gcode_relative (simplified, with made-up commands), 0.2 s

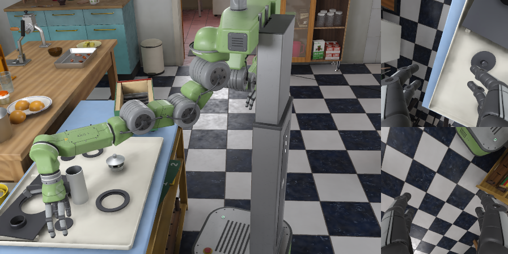R 64 -597 724, 0 1 -100, 69 72 0, 126, tips 18 -74 147, 18 74 147, -18 74 147, -18 -74 147. L 418 715 876, -11 17 -98, 53 -82 -20, 101, tips 19 58 147, 18 -58 146, -18 -58 147, -18 58 147. Base. Camera -367 1460 1756, 34 -80 -49, -93 -36 -5

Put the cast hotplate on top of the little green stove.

T1 G91 G1 X-0.1 Y0.3 Z0.3
T2 G91 G1 X-0.1 Y0.4 Z-0.3 A0.0 B0.0 C0.0 S100.7
M100 (base) -24.2 52.5 -6.5
